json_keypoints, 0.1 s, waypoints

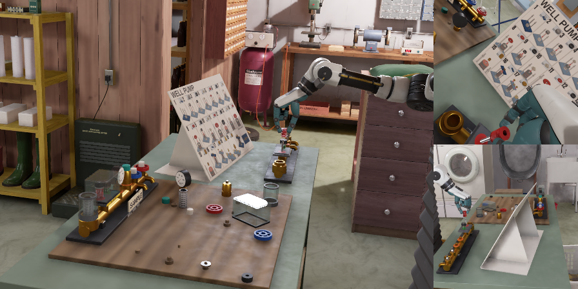R 474 -546 1036, 0 0 -100, 100 4 0, 5, tips 15 32 124, 16 61 126, 7 44 67, -10 41 60, -22 41 54. Base. Camera 558 1212 1482, 7 -96 -28, -100 -9 4
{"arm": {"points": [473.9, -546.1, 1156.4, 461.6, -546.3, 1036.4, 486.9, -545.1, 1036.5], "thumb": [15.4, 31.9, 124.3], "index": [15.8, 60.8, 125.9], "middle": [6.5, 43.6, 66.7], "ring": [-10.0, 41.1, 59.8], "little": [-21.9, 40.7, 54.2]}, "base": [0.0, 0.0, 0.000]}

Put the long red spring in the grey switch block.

{"arm": {"points": [475.3, -546.2, 1148.4, 465.9, -546.5, 1028.3, 485.9, -545.5, 1028.4], "thumb": [15.6, 37.7, 122.7], "index": [16.5, 55.4, 124.4], "middle": [6.5, 43.6, 66.5], "ring": [-10.1, 41.2, 59.7], "little": [-21.6, 40.7, 54.3]}, "base": [-0.2, 0.0, 0.000]}
